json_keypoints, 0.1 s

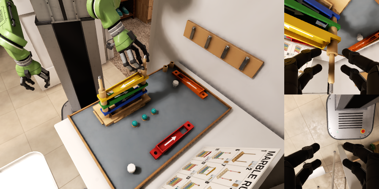R 133 -185 799, -9 0 -100, 0 100 0, 44, tips 18 -30 146, 18 30 147, -18 30 146, -18 -30 147. L 314 267 978, 41 48 -77, -77 64 -1, 38, tips 18 27 147, 18 -27 146, -18 -27 146, -18 27 146. Base. Camera 839 73 1446, -60 24 -76, 31 95 6
{"right": {"points": [143.9, -185.5, 918.8, 133.3, -216.8, 799.2, 133.5, -153.2, 799.4], "thumb": [18.2, -29.7, 146.5], "index": [18.4, 29.9, 146.6], "middle": [-18.4, 29.8, 146.3], "ring": [-18.4, -29.7, 146.7]}, "left": {"points": [263.9, 208.9, 1070.6, 291.3, 285.5, 977.8, 335.9, 248.3, 978.4], "thumb": [18.3, 26.9, 146.8], "index": [18.4, -27.2, 146.5], "middle": [-18.4, -27.0, 146.5], "ring": [-18.4, 26.8, 146.4]}, "base": [0.0, 0.0, 0.000]}

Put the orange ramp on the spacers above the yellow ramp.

{"right": {"points": [143.6, -185.2, 919.0, 132.9, -216.7, 799.3, 133.2, -153.0, 799.5], "thumb": [18.2, -29.8, 146.5], "index": [18.4, 30.0, 146.6], "middle": [-18.4, 29.4, 146.2], "ring": [-18.4, -29.8, 146.7]}, "left": {"points": [251.4, 193.0, 1107.8, 278.8, 269.4, 1014.8, 323.3, 232.5, 1015.6], "thumb": [18.2, 27.4, 146.8], "index": [18.4, -26.9, 146.3], "middle": [-18.4, -26.7, 146.6], "ring": [-18.4, 26.5, 146.5]}, "base": [0.1, 0.1, 0.000]}
